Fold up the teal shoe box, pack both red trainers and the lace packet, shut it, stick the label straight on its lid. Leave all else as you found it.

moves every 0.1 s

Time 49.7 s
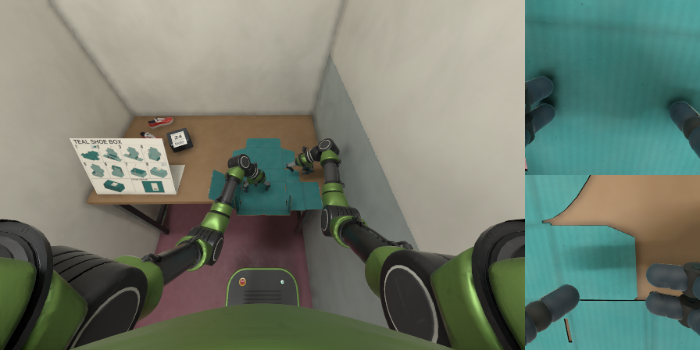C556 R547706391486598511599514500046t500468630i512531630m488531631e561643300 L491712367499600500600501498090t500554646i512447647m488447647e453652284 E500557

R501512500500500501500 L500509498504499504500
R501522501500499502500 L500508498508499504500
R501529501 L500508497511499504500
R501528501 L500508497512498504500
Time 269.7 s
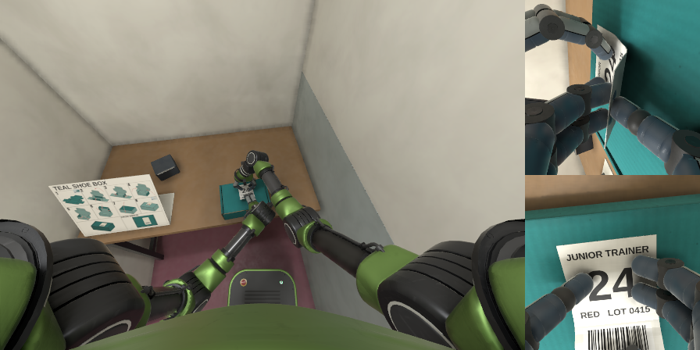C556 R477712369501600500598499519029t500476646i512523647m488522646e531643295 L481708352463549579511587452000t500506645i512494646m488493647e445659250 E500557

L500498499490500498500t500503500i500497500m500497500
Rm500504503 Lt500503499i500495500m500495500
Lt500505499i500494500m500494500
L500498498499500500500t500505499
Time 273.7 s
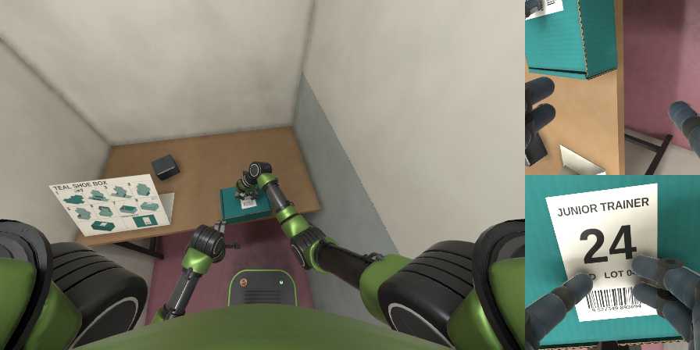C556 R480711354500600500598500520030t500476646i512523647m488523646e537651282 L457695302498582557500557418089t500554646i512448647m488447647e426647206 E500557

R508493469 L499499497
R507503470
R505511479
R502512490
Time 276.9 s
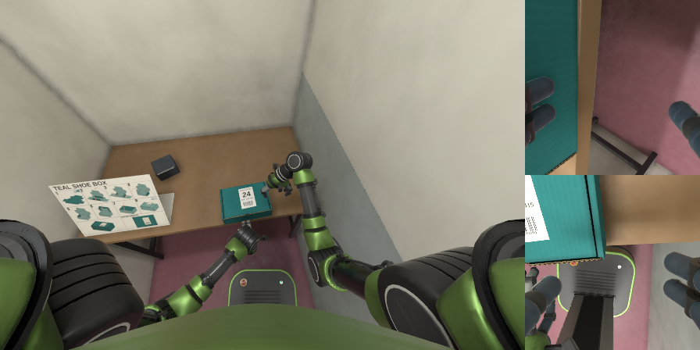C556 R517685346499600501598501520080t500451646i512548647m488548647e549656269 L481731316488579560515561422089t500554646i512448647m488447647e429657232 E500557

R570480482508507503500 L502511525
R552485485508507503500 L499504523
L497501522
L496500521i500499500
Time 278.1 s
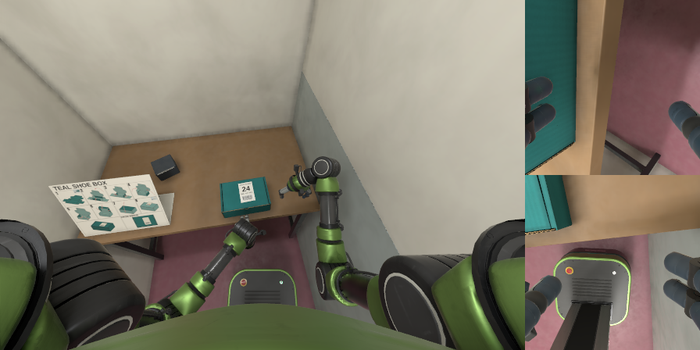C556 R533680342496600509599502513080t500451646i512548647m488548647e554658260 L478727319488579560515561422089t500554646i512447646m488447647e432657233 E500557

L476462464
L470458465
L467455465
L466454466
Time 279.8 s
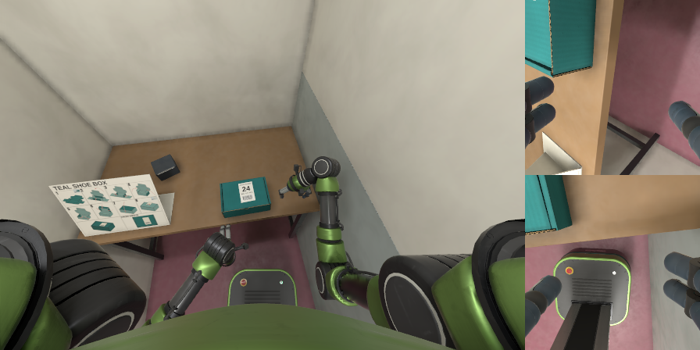C556 R533680343496600509599502513080t500451646i512548647m488548647e554658260 L462704301488579560515561422089t500554646i512447647m488447647e418647210 E500557

done
